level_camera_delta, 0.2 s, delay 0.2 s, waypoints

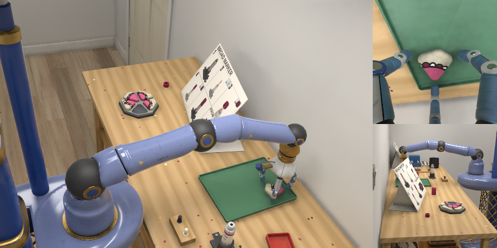R 427 1018 910, 0 100 -1, 30 1 95, 89, tips 0 -53 147, 45 26 147, -45 27 147. Base. Camera 1053, 7 64 77, 99 -10 0

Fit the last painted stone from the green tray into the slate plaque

R500509500501501499489t500505499i493496499m507495499 B500500500
